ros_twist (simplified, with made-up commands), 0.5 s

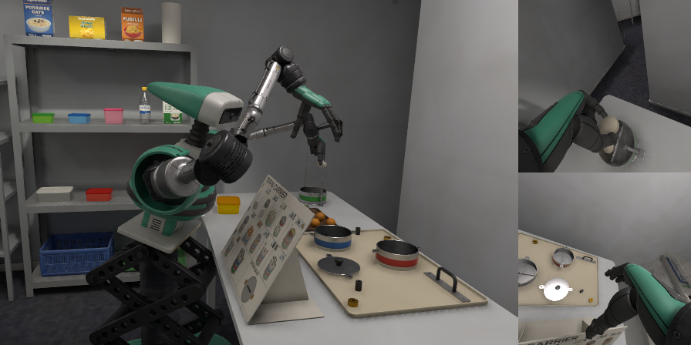R 494 -136 1169, 0 0 -100, 100 0 0, 96, tips 15 -12 123, 21 106 124, 4 106 125, -13 107 122, -28 104 102. L 476 677 950, 17 -3 -99, -16 -99 0, 19, tips 15 -22 125, 15 -69 126, 6 -44 66, -10 -42 59, -22 -41 54. Base. Camera 575 -1300 1312, -19 96 -21, 98 20 3

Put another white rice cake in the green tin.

right_twist: {linear: {x: 0.000, y: 0.000, z: 0.000}, angular: {x: 0.00, y: 0.00, z: 0.00}}
right_gripper: {position: 0.096}
right_thumb: {thumb_x: 0.000, thumb_y: 0.000, thumb_z: 0.000}
right_index: {index_x: 0.000, index_y: 0.000, index_z: 0.000}
right_middle: {middle_x: 0.000, middle_y: 0.000, middle_z: 0.000}
right_ring: {ring_x: 0.000, ring_y: 0.000, ring_z: 0.000}
right_little: {little_x: 0.000, little_y: 0.000, little_z: 0.000}
left_twist: {linear: {x: 0.001, y: 0.009, z: -0.163}, angular: {x: 0.00, y: 0.00, z: 0.00}}
left_gripper: {position: 0.004}
left_thumb: {thumb_x: 0.000, thumb_y: -0.002, thumb_z: 0.000}
left_index: {index_x: 0.000, index_y: 0.000, index_z: 0.000}
left_middle: {middle_x: 0.000, middle_y: 0.000, middle_z: 0.000}
left_ring: {ring_x: 0.000, ring_y: 0.000, ring_z: 0.000}
left_little: {little_x: 0.000, little_y: 0.000, little_z: 0.000}
cmd_vel: {linear: {x: 0.000, y: 0.000}, angular: {z: 0.000}}
